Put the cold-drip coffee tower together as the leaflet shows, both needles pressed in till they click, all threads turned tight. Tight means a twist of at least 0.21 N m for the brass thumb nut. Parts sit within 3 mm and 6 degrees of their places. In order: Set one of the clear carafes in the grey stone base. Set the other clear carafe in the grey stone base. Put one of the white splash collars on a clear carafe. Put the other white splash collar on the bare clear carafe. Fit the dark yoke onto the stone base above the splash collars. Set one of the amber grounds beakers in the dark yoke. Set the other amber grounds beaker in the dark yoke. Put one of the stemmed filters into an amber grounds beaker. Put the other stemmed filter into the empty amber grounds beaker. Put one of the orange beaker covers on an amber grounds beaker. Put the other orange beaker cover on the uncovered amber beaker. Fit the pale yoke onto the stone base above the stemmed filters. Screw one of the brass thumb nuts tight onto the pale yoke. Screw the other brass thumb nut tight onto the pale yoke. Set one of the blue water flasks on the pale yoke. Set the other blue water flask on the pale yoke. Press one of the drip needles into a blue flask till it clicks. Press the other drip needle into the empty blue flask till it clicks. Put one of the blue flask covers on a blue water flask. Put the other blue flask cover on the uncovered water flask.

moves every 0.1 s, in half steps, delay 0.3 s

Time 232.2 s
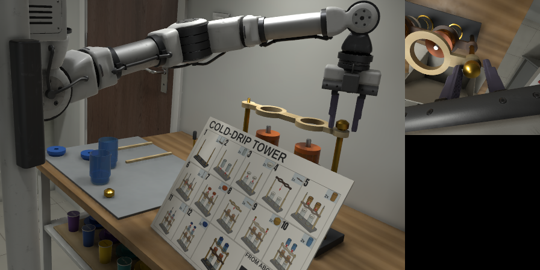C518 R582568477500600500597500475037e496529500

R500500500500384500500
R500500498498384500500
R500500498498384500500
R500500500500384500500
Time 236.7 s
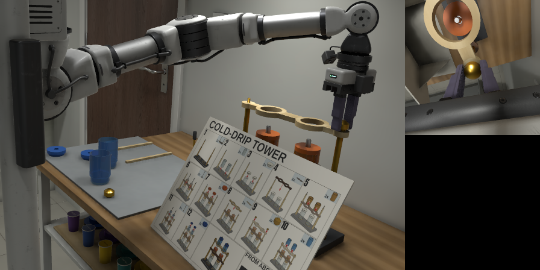C518 R581569477500600501589500546027e495528500

R501500496498616500500
R501500496500618500500
R501500496500618498500
R499500496498616500500
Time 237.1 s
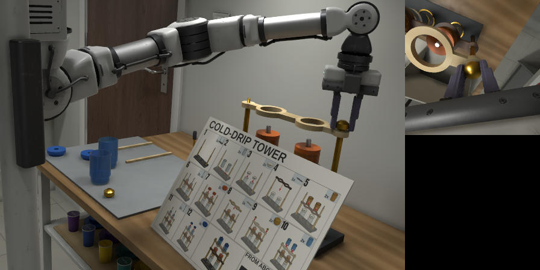C518 R582569477500600501594501466027e496529500

R499500496498616500500
R499500496500610500500
R498500498500570500500
R498500498500528500500
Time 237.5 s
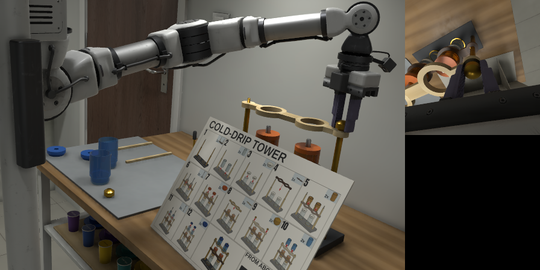C518 R582569477500600501538501407027e496530500

hold
hold
R498500498500500500510
hold
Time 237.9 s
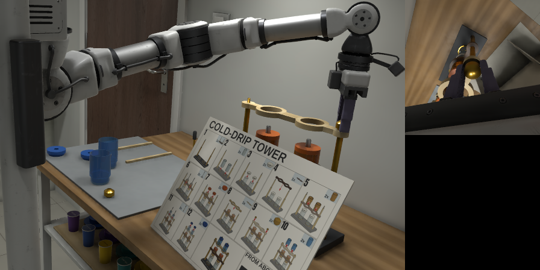C518 R582569477500600501487501401027e496531500

hold
hold
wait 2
R500500500500492500500
R500500500500454500500
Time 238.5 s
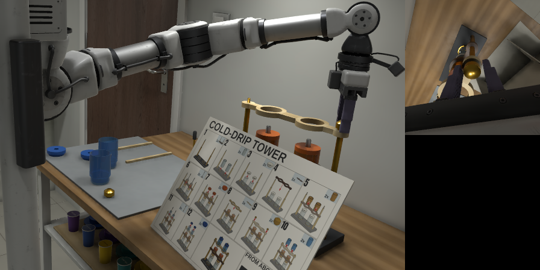C518 R582569477500600500486500401037e496531500

R500498500500412500500
R502500500500388500500
R502500502500384500500
R500500500498384500500e500502502
